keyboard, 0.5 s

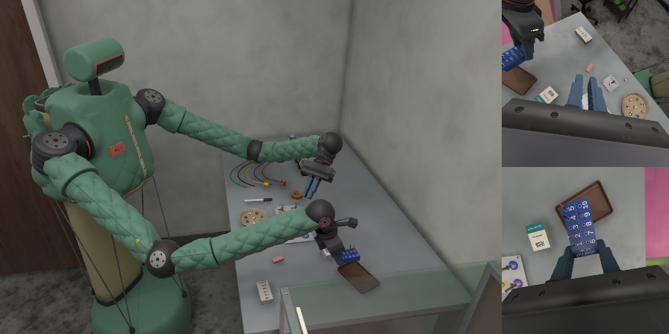R 266 869 873, 35 93 8, 22 0 -98, 40. L 187 748 1061, -44 71 -55, -78 1 63, 10. Camera 988, -1 51 86, 100 3 0

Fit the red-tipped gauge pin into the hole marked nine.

R> d26 f7 w14 e21 x10 L> a5 r3 w14
